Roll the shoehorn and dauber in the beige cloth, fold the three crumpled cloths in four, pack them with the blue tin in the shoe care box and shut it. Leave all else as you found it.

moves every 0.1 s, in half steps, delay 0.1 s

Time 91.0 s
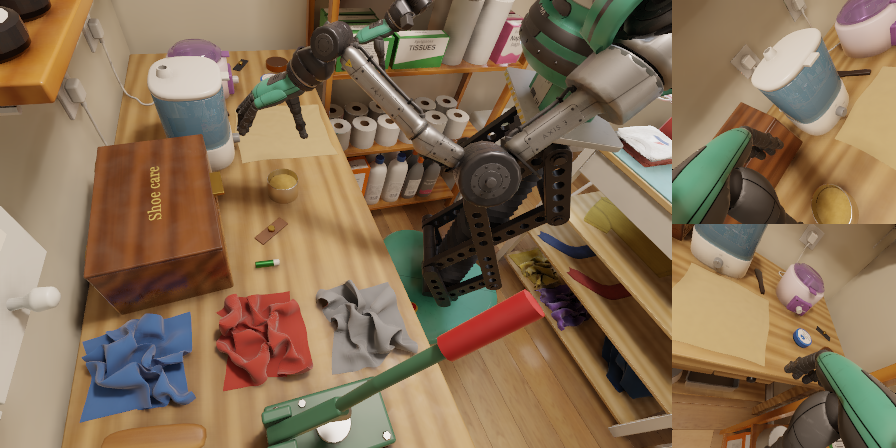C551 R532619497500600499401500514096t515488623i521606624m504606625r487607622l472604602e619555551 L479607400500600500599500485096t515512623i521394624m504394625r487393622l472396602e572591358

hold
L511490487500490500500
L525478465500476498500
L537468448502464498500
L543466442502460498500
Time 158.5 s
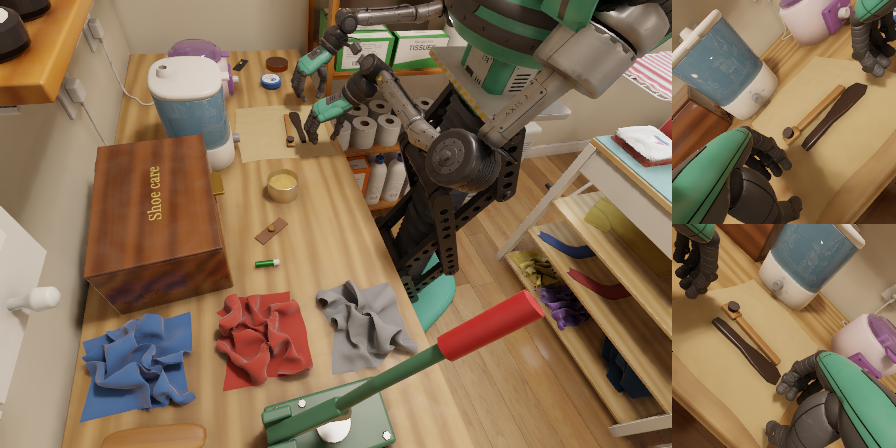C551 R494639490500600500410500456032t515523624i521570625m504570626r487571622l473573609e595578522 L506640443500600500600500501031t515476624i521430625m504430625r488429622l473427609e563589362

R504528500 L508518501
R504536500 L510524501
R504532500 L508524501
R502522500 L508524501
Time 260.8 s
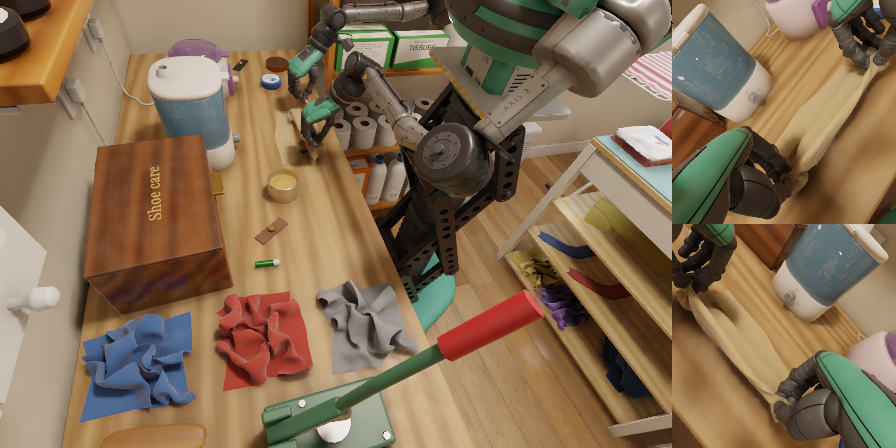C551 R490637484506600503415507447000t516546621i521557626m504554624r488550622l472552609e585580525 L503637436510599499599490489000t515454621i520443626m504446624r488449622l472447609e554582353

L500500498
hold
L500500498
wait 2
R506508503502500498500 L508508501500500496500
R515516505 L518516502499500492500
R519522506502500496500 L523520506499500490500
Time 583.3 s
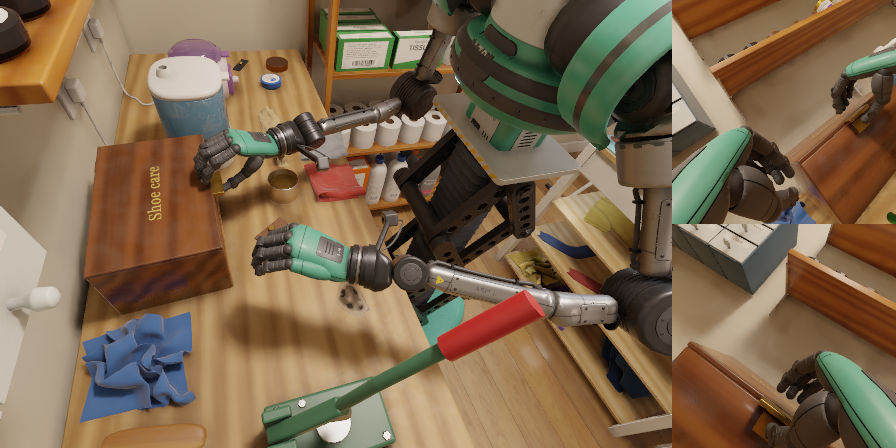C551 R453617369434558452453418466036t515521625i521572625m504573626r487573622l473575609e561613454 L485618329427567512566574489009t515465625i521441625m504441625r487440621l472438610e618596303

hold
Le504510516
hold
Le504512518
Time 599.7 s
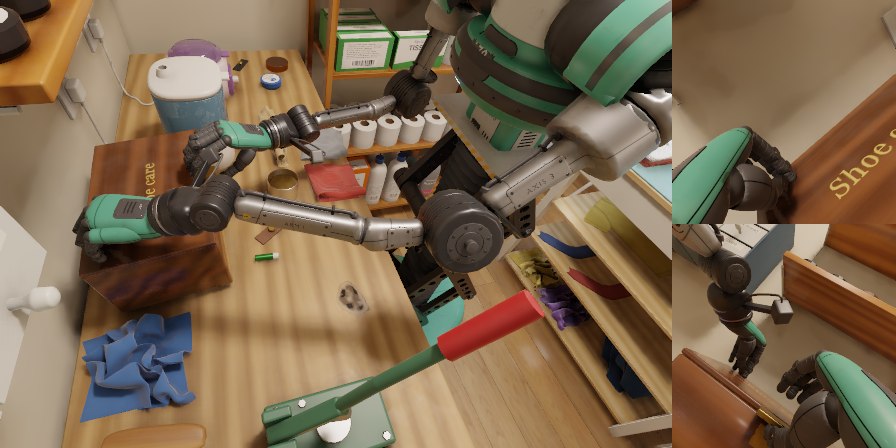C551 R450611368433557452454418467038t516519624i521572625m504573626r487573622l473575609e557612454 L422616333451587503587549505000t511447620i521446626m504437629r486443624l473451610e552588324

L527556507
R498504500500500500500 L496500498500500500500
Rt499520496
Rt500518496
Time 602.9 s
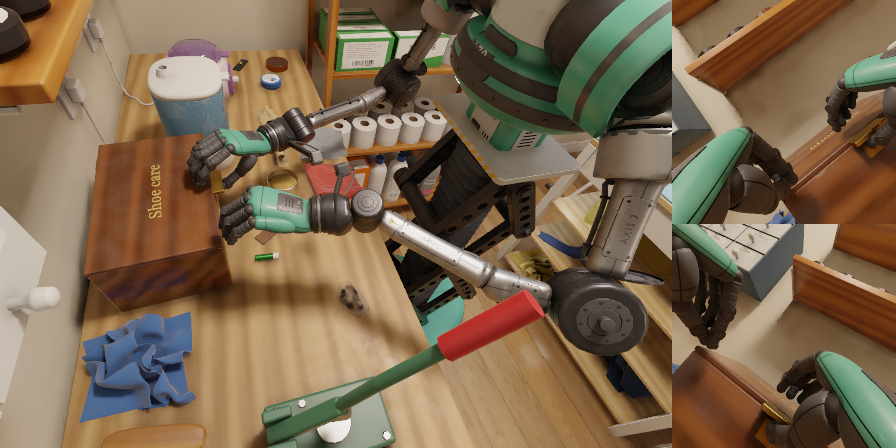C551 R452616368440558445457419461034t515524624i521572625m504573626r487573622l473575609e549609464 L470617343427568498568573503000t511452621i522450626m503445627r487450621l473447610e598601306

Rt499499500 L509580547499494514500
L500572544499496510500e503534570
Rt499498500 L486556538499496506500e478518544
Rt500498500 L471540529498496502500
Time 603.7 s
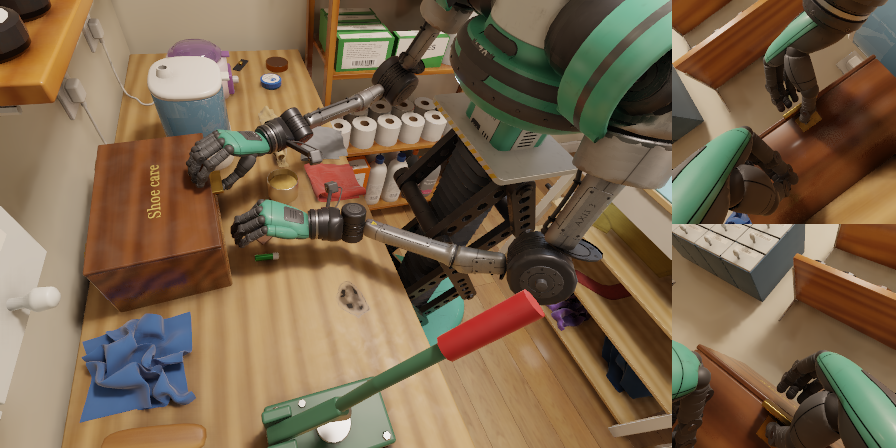C551 R451617368440558445457419461036t515522624i521572625m504573626r487573622l473575609e549609463 L465638357421561492561579507000t511453621i523451625m503445627r487450621l473447610e593610326

hold
L500500500
hold
hold
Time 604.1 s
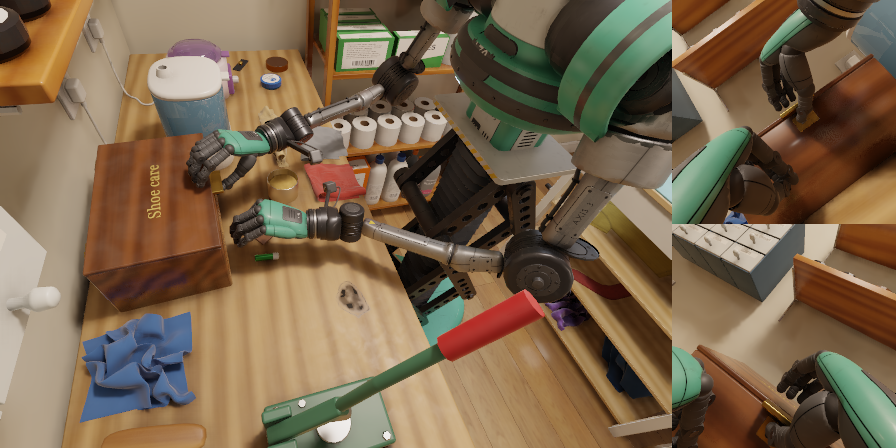C551 R451617368440558445457419461036t515521624i521572625m504573626r487573622l473575609e549609463 L466638357421561492561579507000t511453621i523451625m503445627r487450621l473447610e593610326

L500498500
hold
R502498500 Lt501503500
R504498500
Li501498501
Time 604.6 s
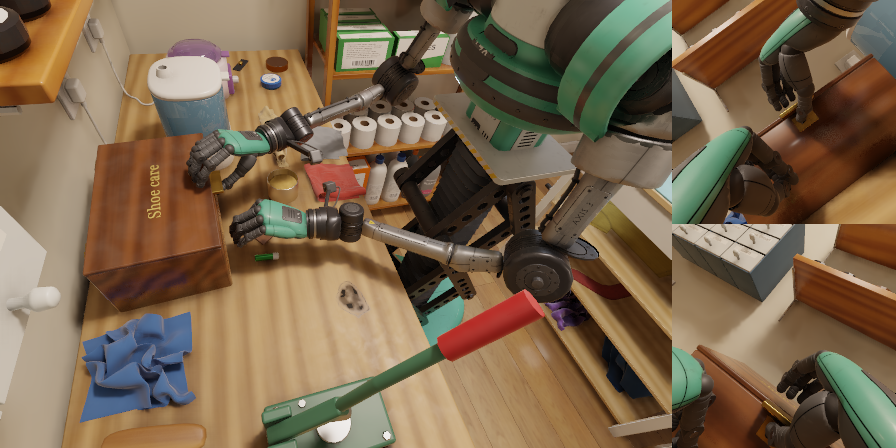C551 R452617368440558445457419461036t515521624i521572625m504573626r487573622l473575609e550609464 L465638357421561492561579507000t511453621i523451625m504446626r487450621l473447610e593609326

hold
hold
R497498506 L492500497t501501501i500499500
R493498513 L484500496
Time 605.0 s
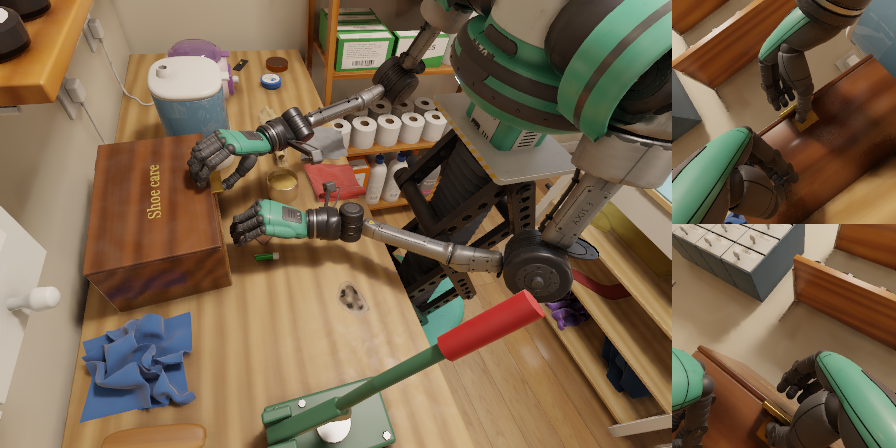C551 R452617368440558445457419461036t515521624i521572625m504573626r487573622l473575609e550609464 L465638357421561492561579507000t512455621i524449626m504446626r487450621l473447610e593609326

R489498515 L477498494i499500500
R489500513 L479500494
R489500507 L481500494m500502499
R486500501 L482500496
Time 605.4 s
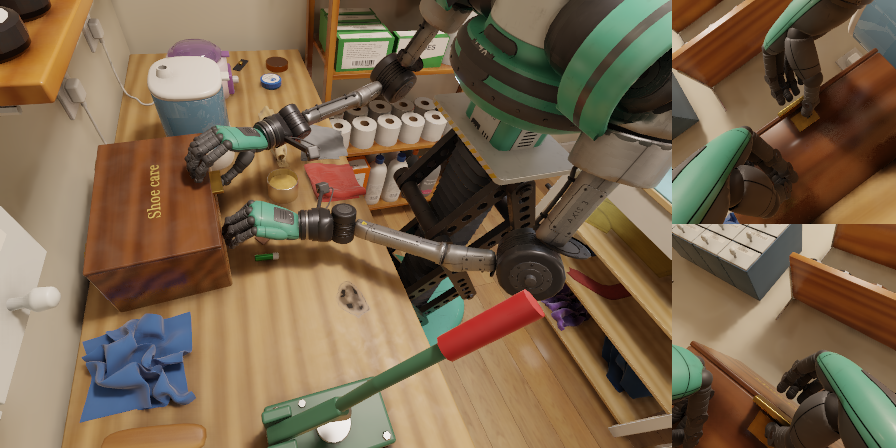C551 R450617371440558445457419461036t515521624i521572625m504573626r487573622l473575609e548608466 L461638356421561492561579506000t512455622i523449626m504448625r487450621l473447610e589609326

R484500496 L479502494
R479502494 L475502492t500499500
R477502494 L475502492t500499500i499501499
R477504494 L473502493
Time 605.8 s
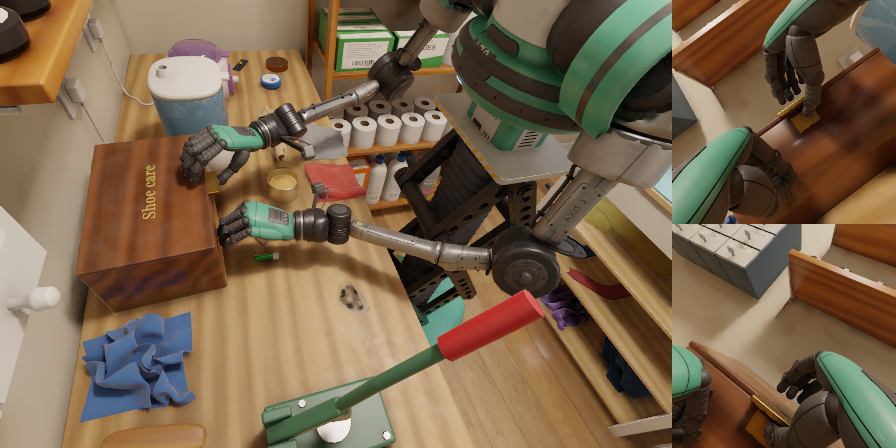C551 R447616370441558445457419461037t516520624i521572625m504573626r487573622l473575609e545607465 L458638355421561492561579507000t512456622i523449626m504449625r487450621l473447610e586609327

R477504494 L473502495
R479502494t498502500 L475502494i500501500m500499500
R479502494t497502500 L475502494
R479500494 L477502494t501500500
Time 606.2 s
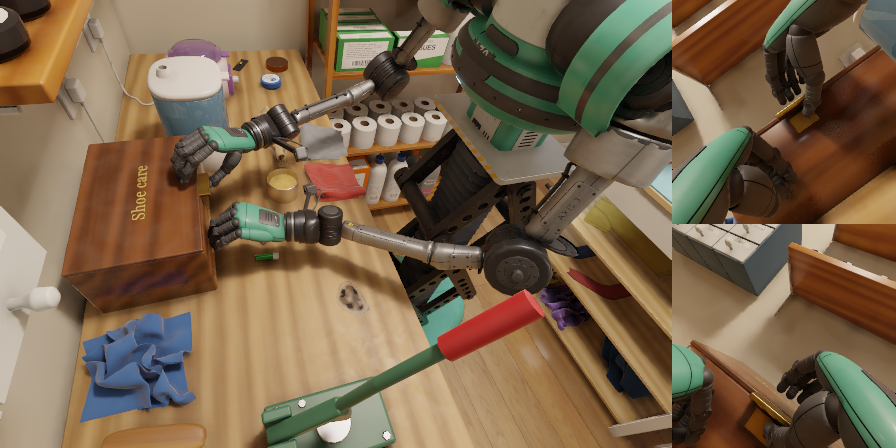C551 R443617369441558445457419461038t517520625i521572625m504573626r487573622l473575609e542606463 L454638354421561492561579507000t512456622i522449626m504449625r487450621l473447610e583608328

R477502494t496503500 L475502494
R478502496 L476502496
R484502498 Li499502499
Rt496504499
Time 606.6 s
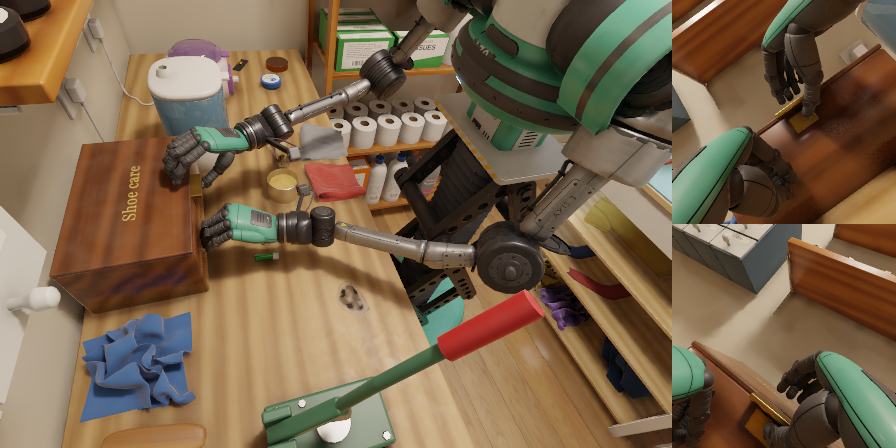C551 R440617368441558445457419461038t516520625i521572625m504573626r487573622l473575609e539605462 L451638354421561492561579507000t513456622i522449626m504449625r487450621l473447610e580607328

Rt496504499 Lt500499499m500498500
L498500498m500499500
hold
hold
hold
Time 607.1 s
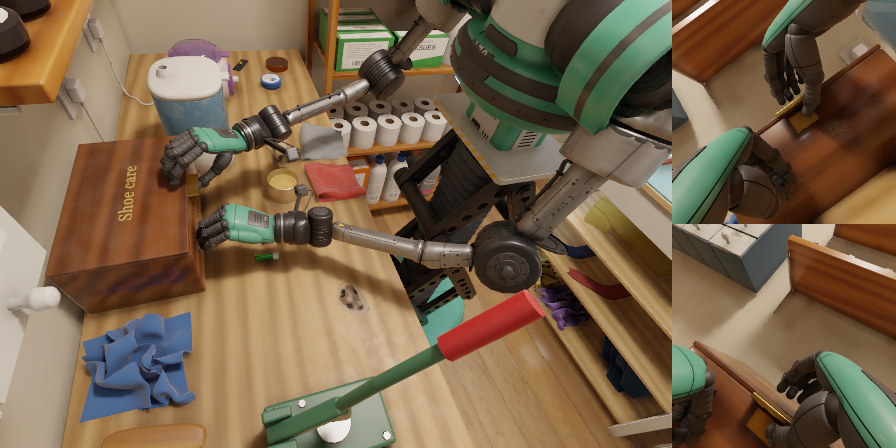C551 R440617368441558445457419461036t514522624i521572625m504573626r487573622l473575609e539605462 L450638353421561492561579506000t512456621i522449625m503447625r487450621l473447610e580607328

R496500496 L492500499
R493500493 L486500497m500501500
R491500491t500502500 L482500496
R491500489 L481502494
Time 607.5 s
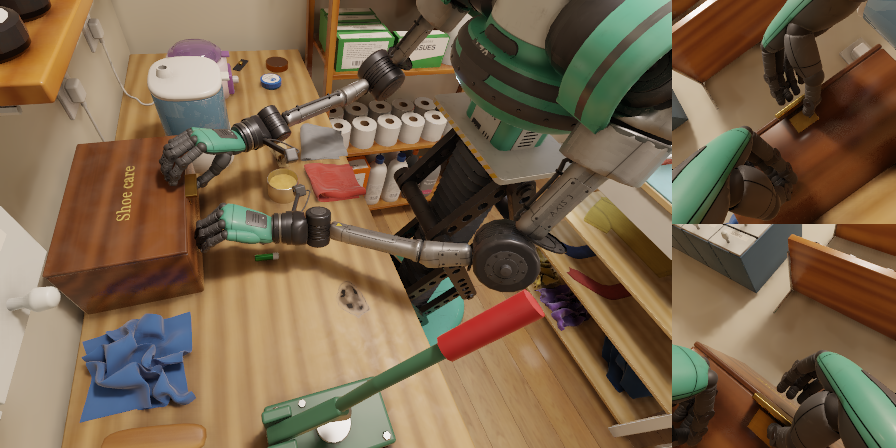C551 R439617367440558445457419461036t512522624i521572625m504573626r487573622l473575609e539605460 L449638353421561492561579507000t512456621i522449625m504449625r487450621l473447610e578607329

R491500493t502502500 L481504494t501499500
L484506496
Rt502500500 L485506495
Rt501498500 L485508495
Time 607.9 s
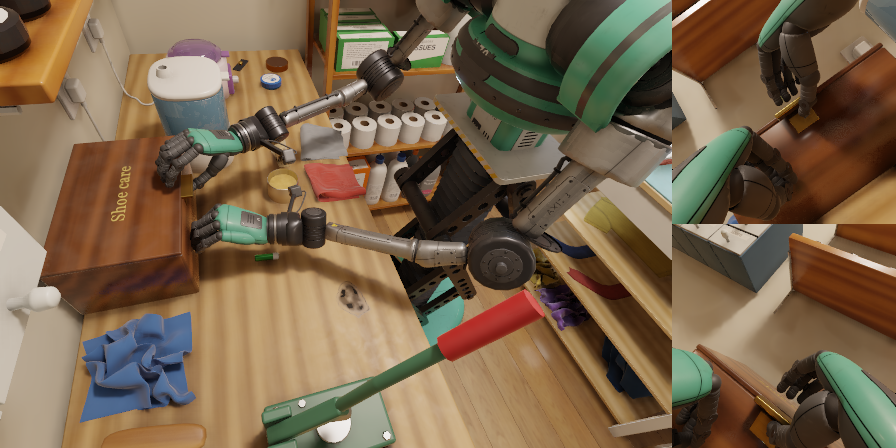C551 R438616366440558445457419461034t514523624i521572625m504573626r487573622l473575609e538604460 L447638353421561492561579506000t513457622i522450625m504450625r487450621l473447610e576606329

L485508493
R498500498 L485506495
L487506495
hold
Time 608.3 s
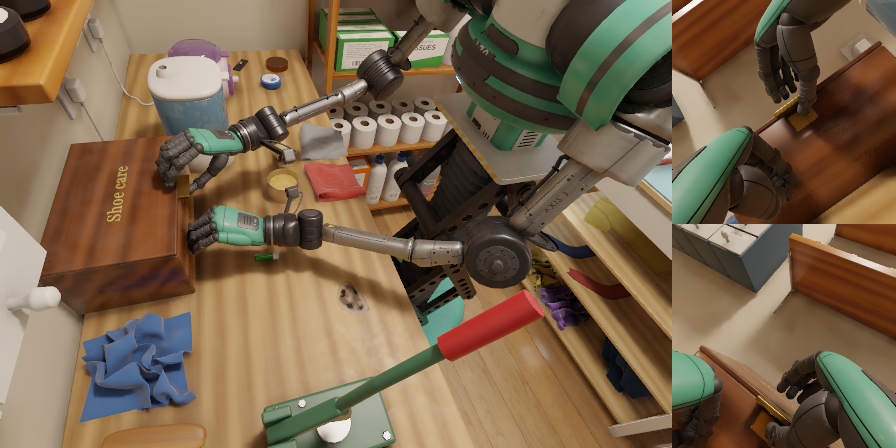C551 R438616366440558445457419461036t515521624i521572625m504573626r487573622l473575609e538604460 L445639352421561492561579506000t513457622i522450625m504450625r487450621l473447610e574605329

hold
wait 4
R496502498
hold
hold
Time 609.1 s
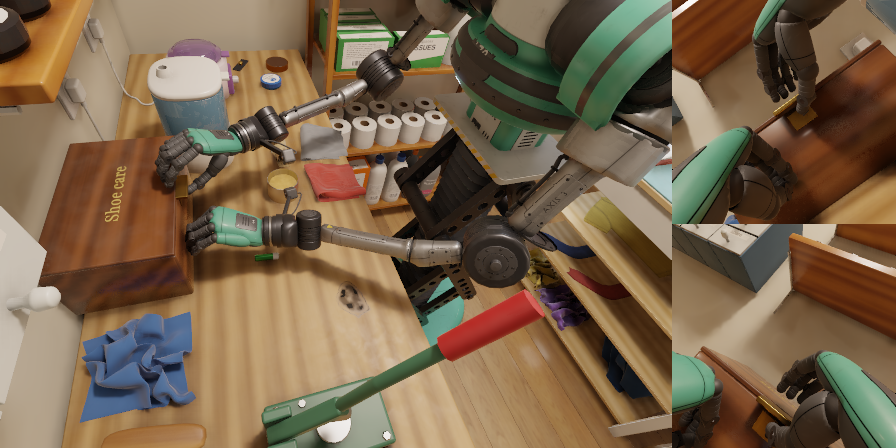C551 R438617366440558445457419461036t515521624i521572625m504573626r487573622l473575609e538604459 L445639352421561492561579506000t513457622i522450625m504449625r487450621l473447610e574605329

hold
R496500500 L492504497
R492500499 L490506497
R490500499 L487506495m500498501
R490502497 L485508493
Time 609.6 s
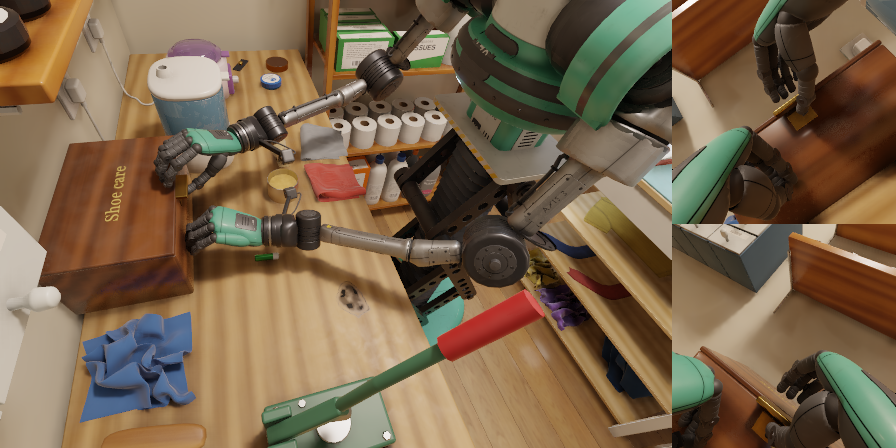C551 R437616366440558445457419461036t515521624i521572625m504573626r487573622l473575609e537604459 L445639352421561492560579506000t513457622i522450625m504450624r487450621l473447610e573605329

R492504499 L483510492t501499499
R492502497 L481510490
L483510488
Lm499495502
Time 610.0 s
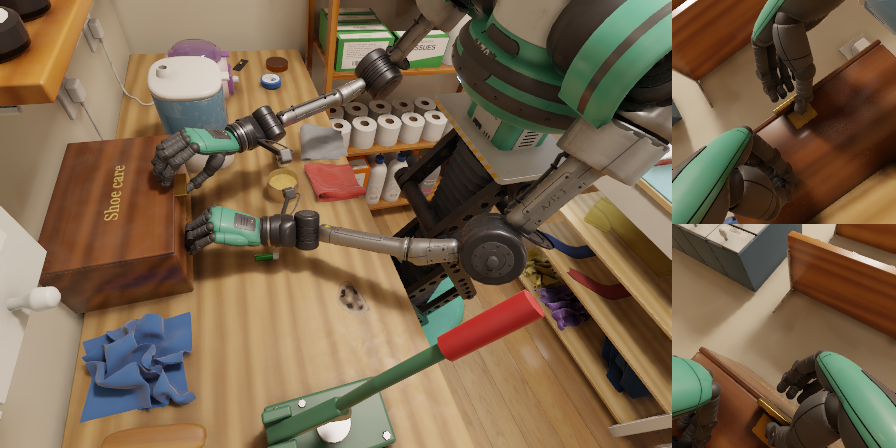C551 R437616366440558444457418461036t515521624i521572625m504573626r487573622l473575609e536603459 L444639352421560492560580506000t513458622i522450625m504452624r488450621l473447610e572604330

Lt500498499
hold
Lt501499499
Lm499494503
hold
R490506497
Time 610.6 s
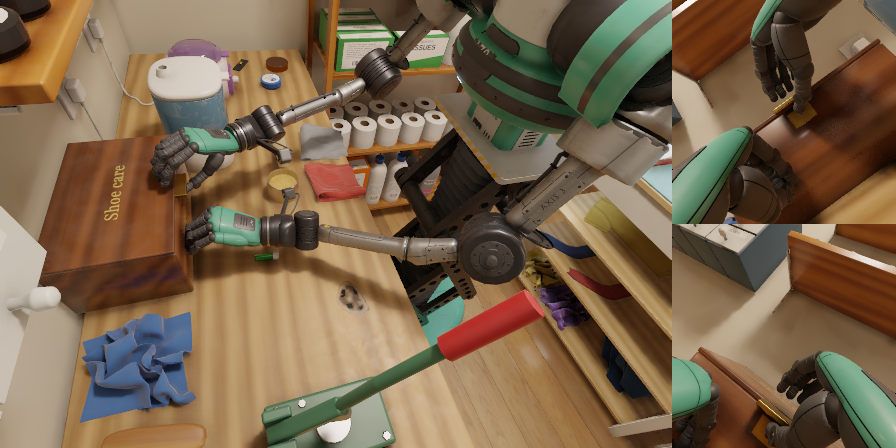C551 R437616366440558444457418461036t515521624i521572625m504573626r487573622l473575609e536603459 L444640352421560492560580506000t514459621i522450625m504453623r488451621l473447610e572604330

R489508495 Lm499493503
hold
hold
hold
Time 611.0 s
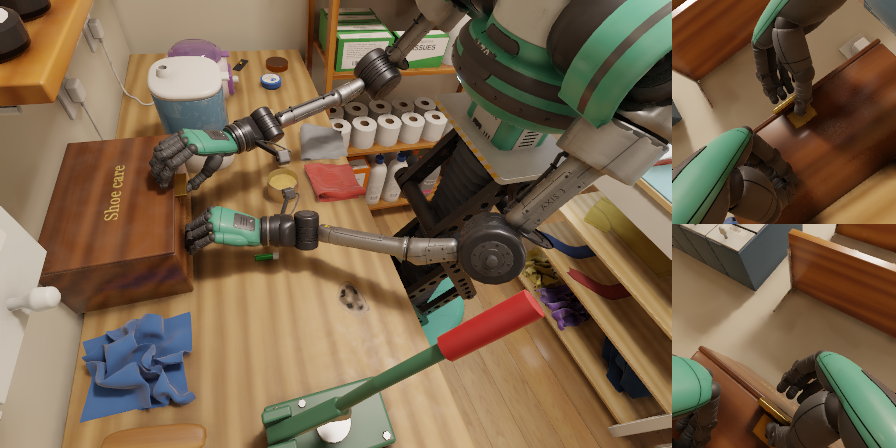C551 R436616366440558444457418461036t515521624i521572625m504573626r487573622l473575609e536603458 L444640352421560492560580506000t514459621i522450625m504453623r488451621l473447610e572604330

R494498499 L483512488
R492494497 L483514488
R490492497 L481516488
R490494497 L479518488
R492492497 Lm498492503
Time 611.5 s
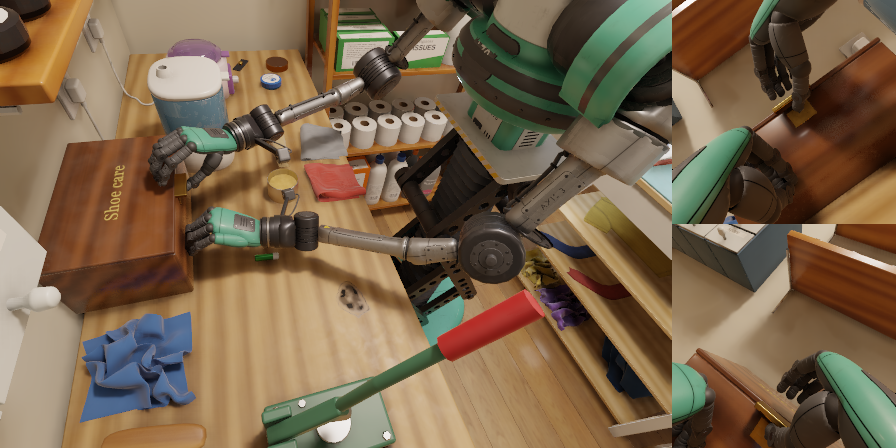C551 R436615366440558445457419461039t515519625i521572625m504573626r487573622l473575609e535603458 L444640352420560492560580506000t514460621i522450625m504454623r488452620l473447610e571604330

R492490497t500504500
R492486497 Lt501499499
R494484497t500509499
R494482497t499512499
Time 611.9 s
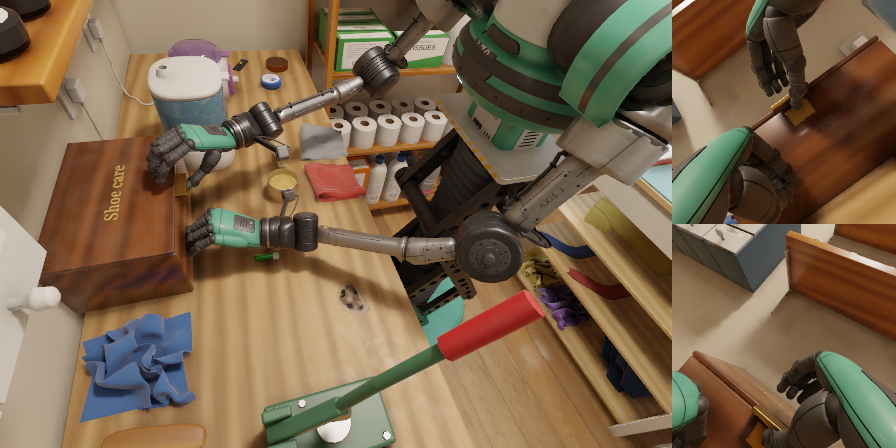C551 R435613365440558445457419461045t516512625i521572625m504573626r487573622l473575609e534603459 L443641352420560491560580506000t514460621i522450625m504454622r488452620l473447610e571604330

R494482499t499515498
Rt499518498
R494506501t500509499
Rt500505499
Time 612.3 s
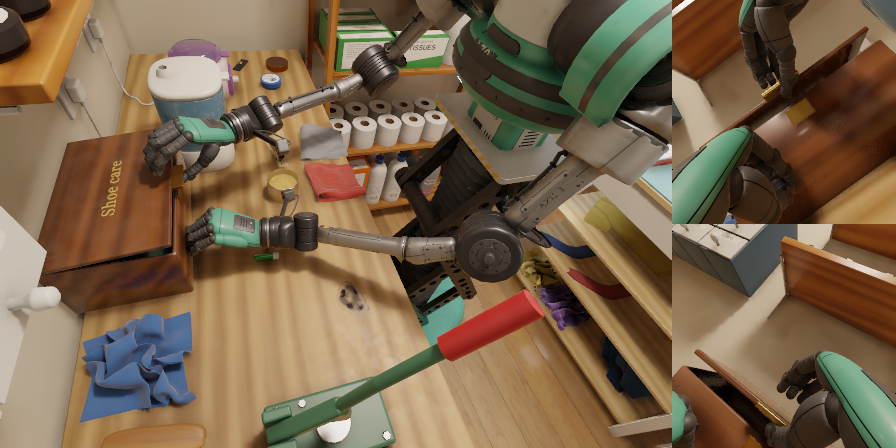C551 R436610366440557444458418461033t515524624i521572625m504573626r487573622l473575609e534602460 L443641352420560491560580506000t514460621i522451625m504455621r488452620l473447610e571604330

R492506497t500503499
Rt499502500
R494502497500500500500i500499500m500499500r500499500l500499500 L487508487
R496496498498502502500 L495506490m498490505
R498492498496502504500t500501500 L503502492
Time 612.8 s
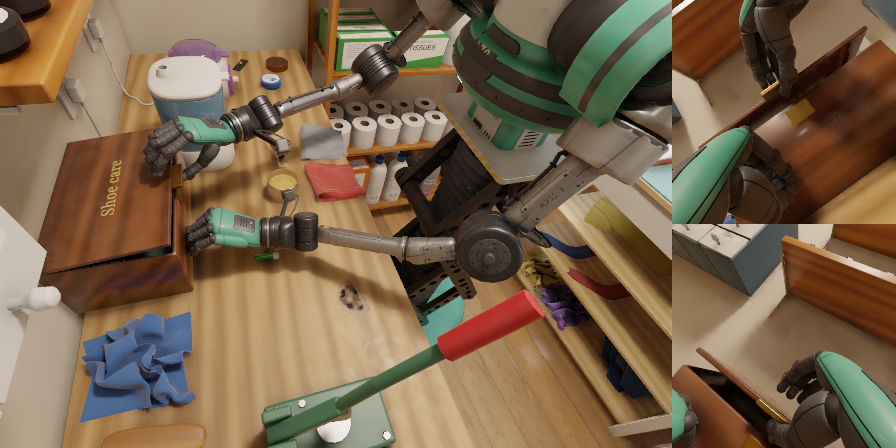C551 R436610366440557444458418461033t515524624i521572625m504572626r487573622l473574609e534602460 L444641352421560492560580506000t514460621i522450625m504454622r488452620l473447610e572604330

R500490500496502504500 L512498495
R502488500495502507500t500502500i500499500m500499500r500495500l500495500 L520490496m499493503
R502486502493502509500t500506499i500497499m500498499r500494500l500494500 L528484497m500496502
R502490502493502509500t501511498i500494499m500496499 L534478497t501498500
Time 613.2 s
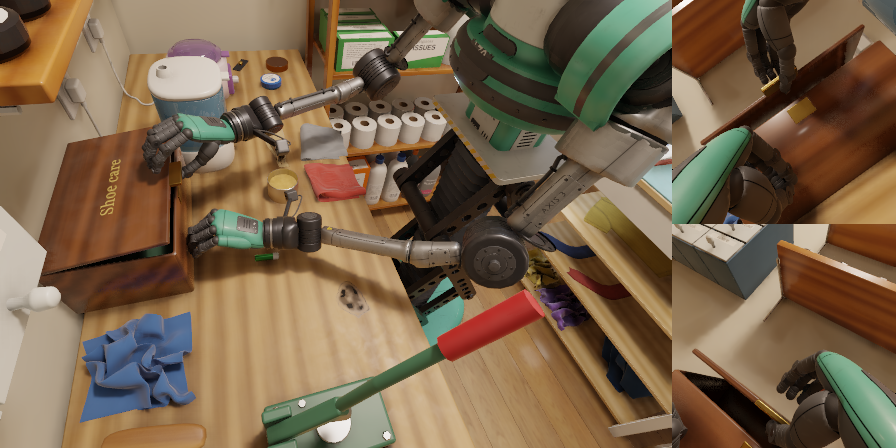C551 R435607365437553443461415465032t515524624i521571625m504571626r487570622l473572609e537604457 L446640352421561492561579507000t514460621i522450625m502446626r488450621l473447610e577606328

R500490502491502509500t500499500i500499500m500498500r500501500l500502500 L536478497m501501499
R500492500493502509500i500497500m500496500r500498500l500498500 L542478496t501510502i500500501m500503500
R500500502495502507500i500498501m500496501 L552478493500504500500t501508501
R500504504496502504500t500499500i500497500m500496500 L561476488500506500500m500502500
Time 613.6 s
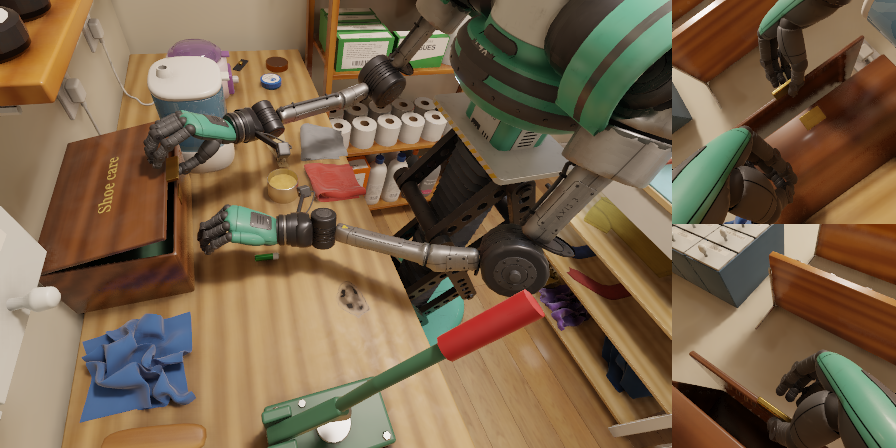C551 R435605366433546442465411470028t515524624i521567625m504567625r487567622l473569609e540606454 L454636351422562492561579506000t515463622i522450625m503447626r488450621l473447610e586608325

R502504504496502504500t500505499i500501500m500501500r500497500l500497500 L563474486500508500500t500503500
R502500504496502504500t501512498i500498499m500500499 L563476488500506500500t500502501
R500502504t501519495i500495498m500498498 L563476488500506502500t500501501m501500500
R500502504498502502500t501515496 L555474489500506502500t500500501
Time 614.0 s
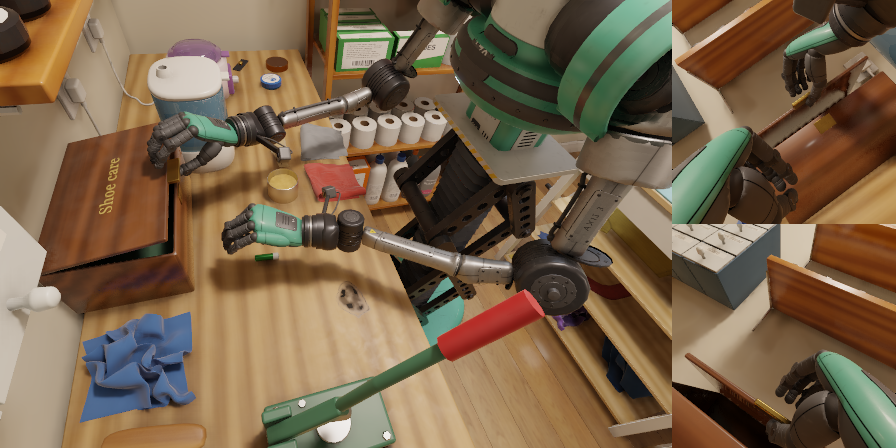C551 R435606367431543442468410472022t516529624i521565625m504566625r487563622l473565609e542607453 L467631348421562496562579504004t515468622i522450625m503449626r488450621l473447610e599607317

Rt501514496i500495499m500497499 L539470490500504504500i499502499m501502499
R502500500t501509497i500497499 L525470492t501491497i499506497m500504498
Rt501510497i500494499m500496500r500497500l500497500 L522470494499500506500t502483494i499510496m500506497
Ri500493499 L516476496t502483494i499508496e513492485
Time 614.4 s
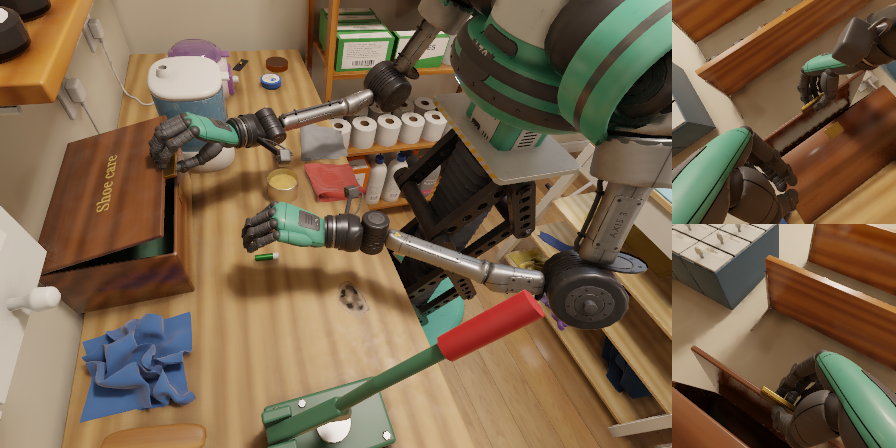C551 R435606367430542442468409473007t516540621i521561623m504562624r487563622l473565609e543607452 L475625346420560498560580502000t515465622i521454624m504452624r488450621l473447610e605604313

Rm500497500r500497500l500497500 L508486497t502490497i499506498m500502499
Rt501511497i499492498m500497500r500497500l500497500 Lt501500501i499501500m500499501
Rt501512496i499491497m500496499r500497500l500497500 Lt500504503i500496501m500496502
Lt500502503
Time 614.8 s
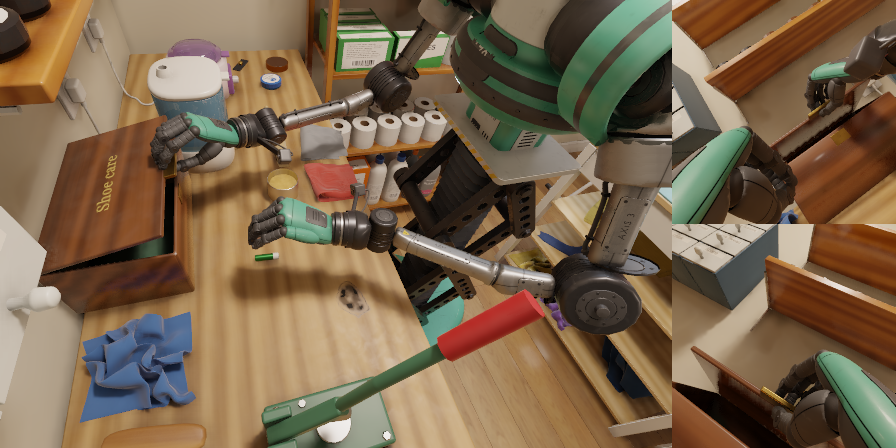C551 R435606367430542442468409473005t516540622i521560624m504559624r487559622l473561609e543607452 L476623346419559498559581502000t515462622i521452625m504453624r488450621l473447610e606604311

R500500500t501513495i500491497m500496499r500498500l500498500
R504500502 Lt501497500i501497501
R510500501 Lt501495500
R514498503500498500500t502514494i500491497r500498499l500499500 Li500498501
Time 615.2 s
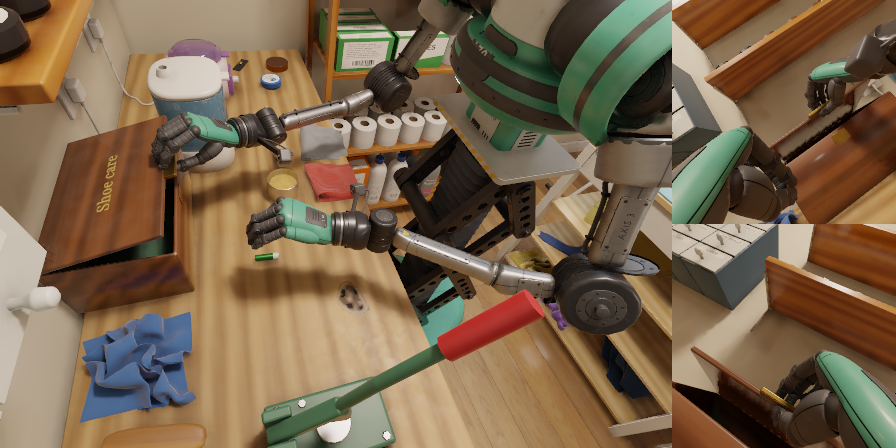C551 R436607367430542442468409473004t516540622i521559624m504559625r487557622l473558609e543608452 L476623346419559498559581502000t514463624i521452625m504450625r488450621l473447610e606604311

R518496502 Lt501495500
R524496504t502515494m500496498l500499500 Lt501496499i500501499m500501500
R528496503500498500500i499491497r501497499 Lt501489496i499507497m500503499
R529496505 Lt502488495m500503498
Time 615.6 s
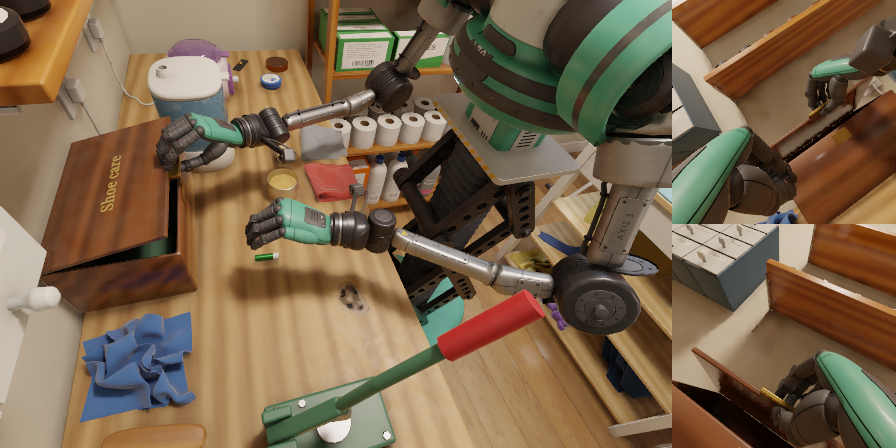C551 R438607368431542441468409473004t516540622i521559624m504559624r487557622l473558609e546608454 L476623346419559498559581502000t515459624i521449626m504450625r488450621l473447610e606604311

R528496503t502516494m501496499l500499500 Lt501498499i500503499m500500499
R526498503500498500500 Li500503499
R526496503
R529496505500496500500t503517493i500490497m500495498r500498499
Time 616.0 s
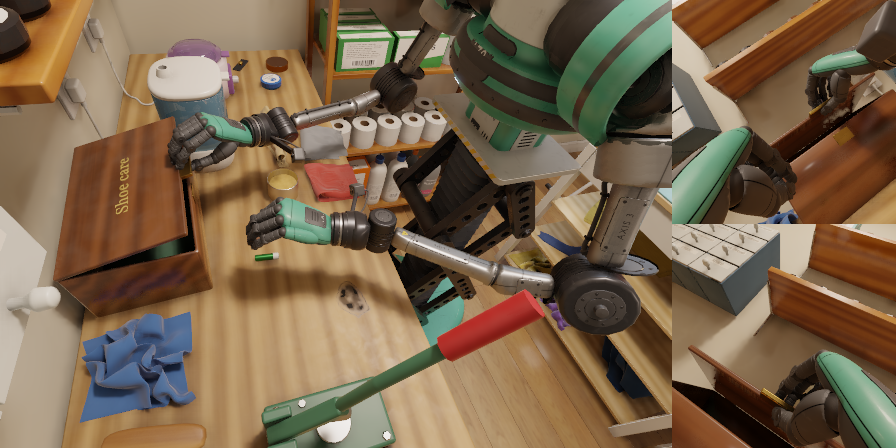C551 R443607368431542441468409472004t515540623i520558624m504559625r488556622l473557609e549610457 L476623346419559498559581502000t515459624i521449626m504450624r488450621l473447610e606604311

R528496503
R528498503 Lt501498499
R528498503498498500500
R528496503 Lt501497499
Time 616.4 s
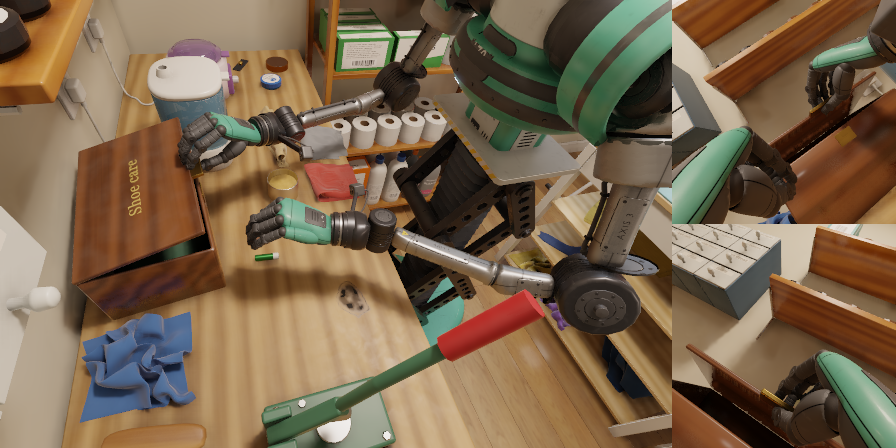C551 R447607369432542440469409472003t515540623i521558625m504558625r487556622l473556609e552610459 L476623346419559498559581502000t515459624i521449625m504450624r488450621l473447610e606604311

R528496503500498500500
R528496503500498500500
R528496503t504518492r500499500l500499500
R520496502500498500500
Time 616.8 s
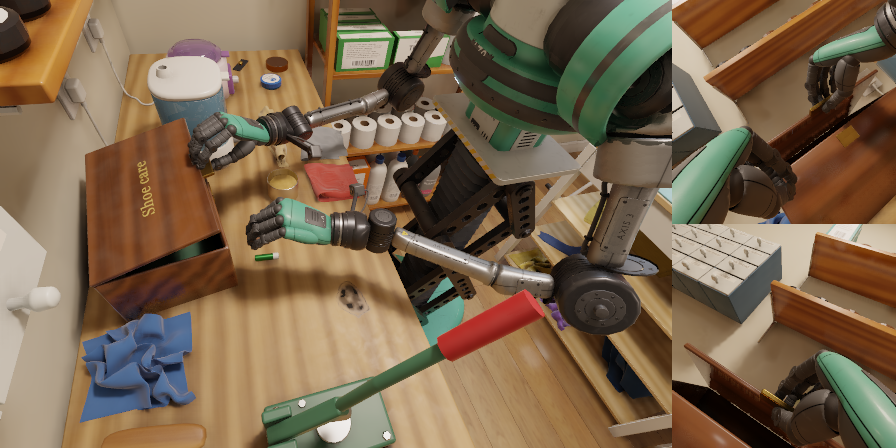C551 R452607370433542439469409472003t515539623i521558624m504558625r487556622l473556609e555611461 L476623346419559498559581502000t515459623i521449625m504450624r488450621l473447610e606604311

hold
Lt501498499i500502499
hold
hold
R508498497500502500500 Lt501497500i499503499
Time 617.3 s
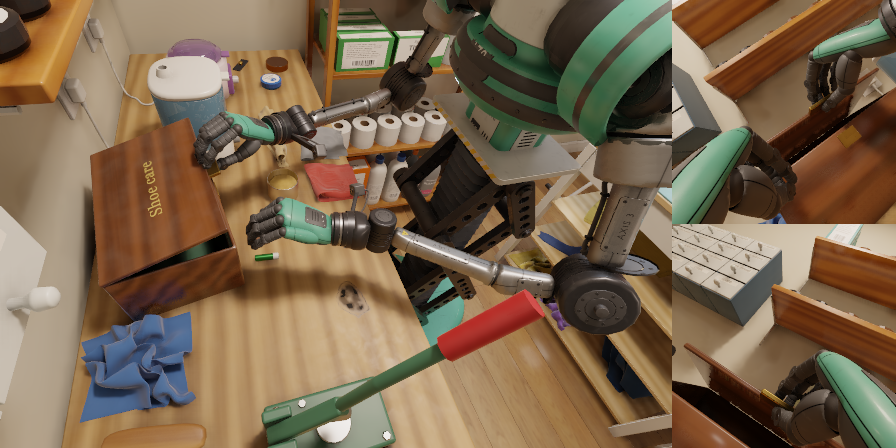C551 R453606370433542438469409472003t515540623i521558624m504558625r487557622l473556609e555611462 L476623346419559498559581502000t515459623i521449625m504450624r488450621l473447610e606604311

R509498493500504500500
R513498491500506500500
R513498489500506500500 Li500503499
R513498487500506500500t505519492m500495498
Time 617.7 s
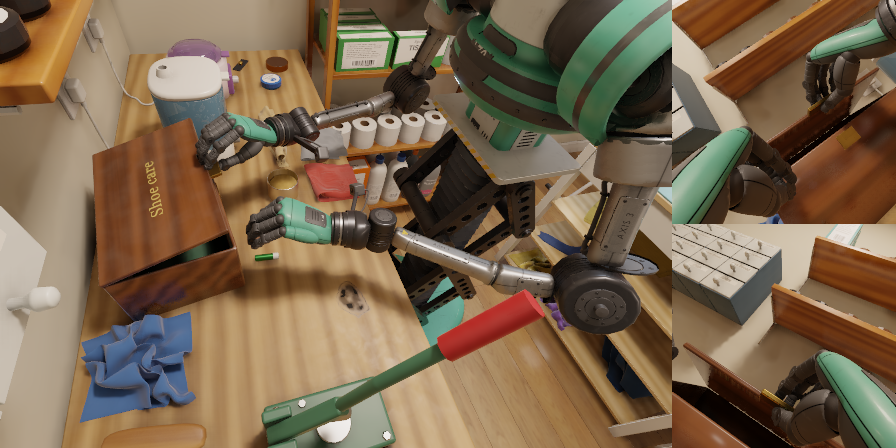C551 R454606369431542441469409473003t515540623i521557624m504558625r487557622l473556609e559612458 L476623346419559498559581502000t515459624i521449625m504450624r488450621l473447610e606604311

R511498485500506500500
R511498485500508500500
R509498485
R507498489500504500500
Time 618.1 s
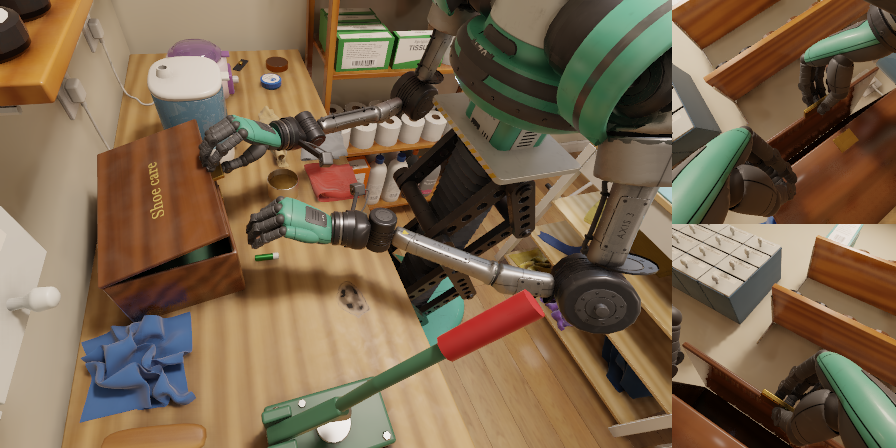C551 R456606367429541444468409474003t515539623i521557624m504558625r487557622l473556609e563613453 L476623346419559498559581502000t515459624i521449625m504450624r488450621l473447610e606604311

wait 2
R502500496
hold
Rt503510497i500495499m500497499r500499500 L504496500
R502498496t500499500i500499500m500499500r500499500 L508488499500498504500
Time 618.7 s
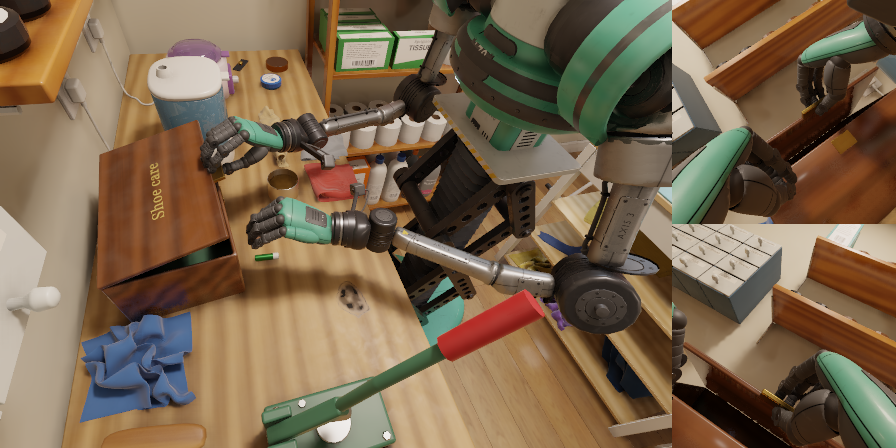C551 R456606367428541444468409475003t515539623i521557624m504558625r487557622l473556609e564613452 L476623346419559498559581502000t515459624i521449625m504450624r488450621l473447610e606604311

R502496496i500501500m500501500r500501500l500501500 L512482497
R502494496t500499500i500502500m500502500r500503500l500502500 L514482497501498506500
R497486494t501502499i500501500m500501500r500501500l500501500 L506478495499498506500
R489472493t501502499i500501500m500501500r500501500l500501500 L493470495499496506500
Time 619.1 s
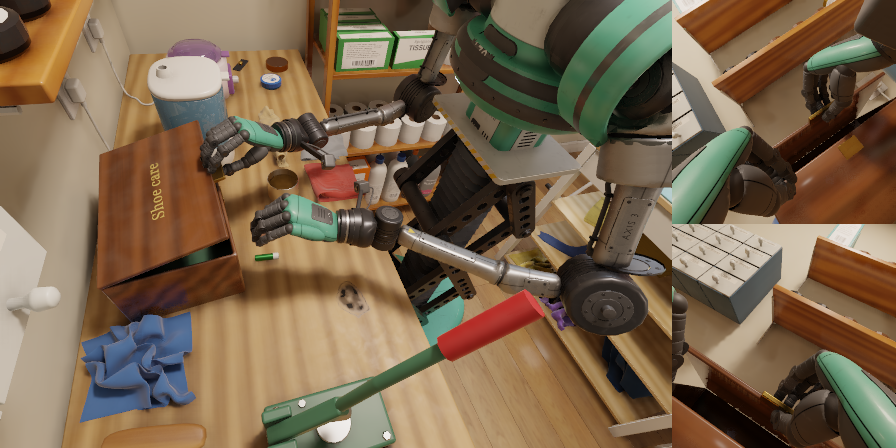C551 R456605366428541444467409474008t514536624i521559625m503559625r487558622l473557609e563613452 L478619345417556496555583503000t515459624i521449625m504450624r488450621l473447610e608603311

R483460492t501494499i500507500m500506500r500507500l500507500 L483464494499496506500
R481456492t501488500i500511500m500510500r500512499l500510500 L479464492501498508500
R481456492t500486501i500509501r500509499 L477466492501498508500
R481458492t500489501r500506500l500509500 L473468491501496506500
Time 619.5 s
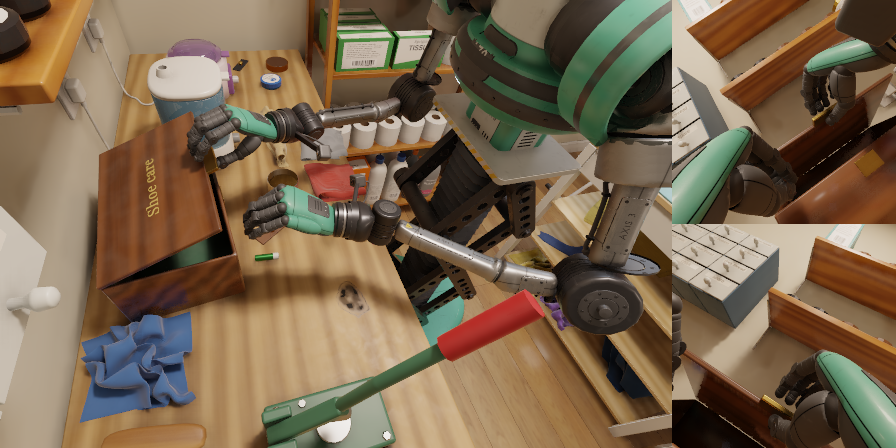C551 R453597365428541444467409475028t516525624i521568625m503568625r487568621l473566609e558612451 L474612344414551494551586504000t515459624i521449625m504450624r488450621l473447610e605604311

R479456492r500502500 L471468491499494506500
R479456494l499504500 L471468491499494506500
R477456494t499501500 L469472491e470500501
R475458492t499503500 L467474491500496504500e468500503
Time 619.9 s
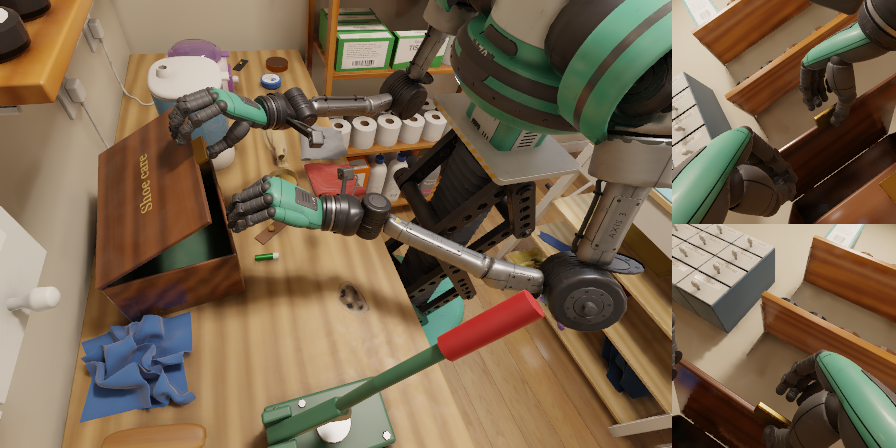C551 R449588363428542444467409474037t516518624i521569626m503569625r487570622l472571609e552610451 L468606342413548491548588505000t515459624i521449625m504450624r488450621l473447610e600605313

R473460491498500502500t499505500 L465478491501494506500e467502507
R473462491t499506500 L465478491499494506500
R473466491498500502500t499506500 L463480491498496504500
R473468491496500504500 L459480488498496504500
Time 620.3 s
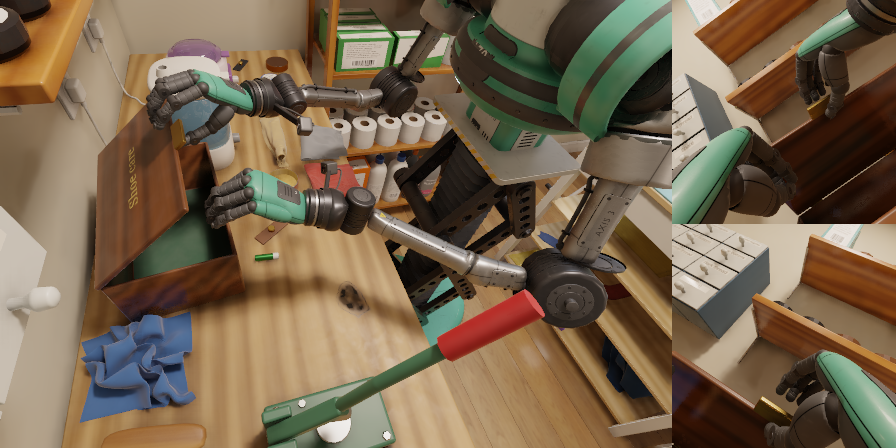C551 R443581361428540444468408475032t516522625i521569626m503569625r487570621l472572609e545608449 L461601340412545488545589506000t515459624i521449625m504450624r488450621l473447610e593605314

R473470491497500506500t499504499 L454484484500498504500
R471470491495500507500t499504499 L452484484501498506500
R471472491495500507500 L454486482501498506500
R473476491495500507500 L456488482499496506500
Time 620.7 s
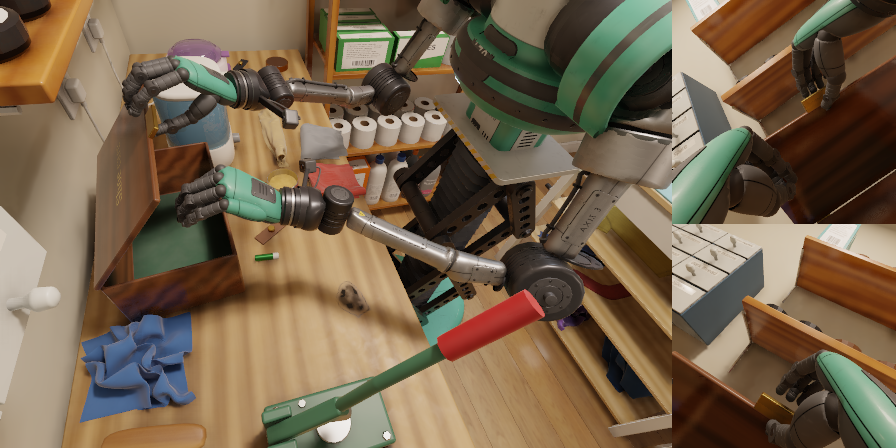C551 R437575359426535442472406478029t515525624i521569626m503569625r487570621l472572609e540605445 L452598337410542486541591507000t515459624i521449625m504450624r488450621l473447610e585605317

R475478490497500506500t499502500 L456492482
R475480490497500506500 L456494482498498504500
R481484494496500504500 L460492484498498504500
R490492497 L469490487
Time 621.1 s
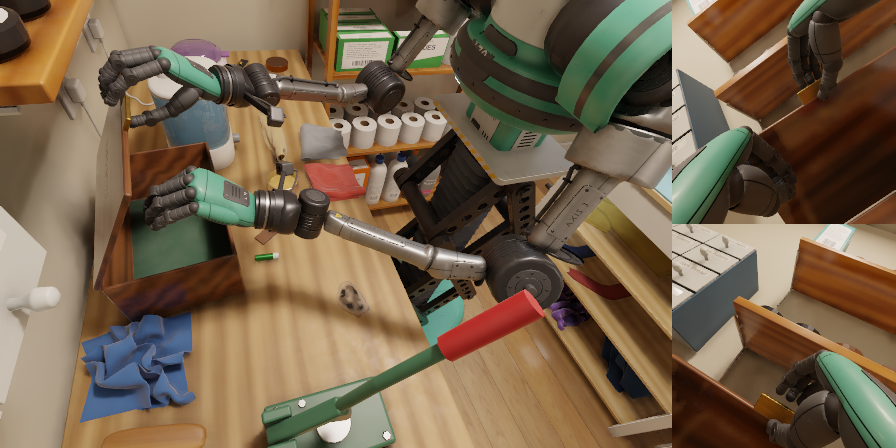C551 R432571357425531441476405481029t514525624i521569626m503569625r487570621l472572609e536603442 L443597333409539484538592507000t515459624i521449625m504450624r488450621l473447610e577603318

L477488490
Rt500501500 L479486492
L485490495
Rt500500499 L492494497
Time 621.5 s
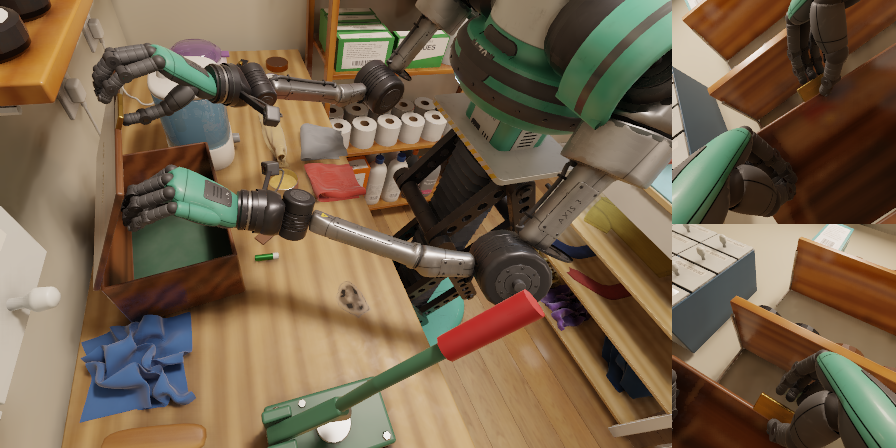C551 R432571357425531441476405481029t514526624i521569626m503569625r487570621l472572609e536602442 L438594331409539484538592506000t515459624i521449625m504450624r488450621l473447610e573601319

Rt500500499
Rt500499500
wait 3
R502498502t501500500
R504496504
